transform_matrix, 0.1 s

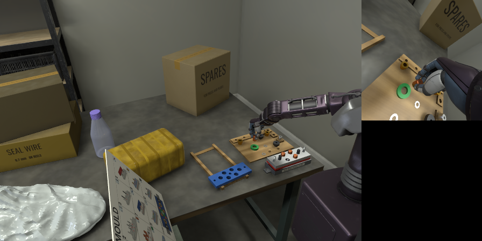R 618 -65 60, 1 0 -100, 99 15 1, 8, tips 13 27 104, 21 47 105, 5 49 105, -8 34 48, -18 34 44. Base. Camera -256 405 741, 84 -14 -52, -20 -98 -7
matrix: -0.147 0.989 0.006 0.618 0.989 0.147 0.003 -0.065 0.002 0.006 -1.000 0.060; gripper: 0.008; thumb: 0.013 0.027 0.104; index: 0.021 0.047 0.105; middle: 0.005 0.049 0.105; ring: -0.008 0.034 0.048; little: -0.018 0.034 0.044
base: 0.000 0.000 0.000

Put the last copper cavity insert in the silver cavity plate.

matrix: -0.146 0.989 0.000 0.569 0.989 0.146 0.003 -0.083 0.003 0.001 -1.000 0.072; gripper: 0.000; thumb: 0.015 0.045 0.098; index: 0.018 0.039 0.102; middle: 0.004 0.041 0.101; little: -0.018 0.033 0.044
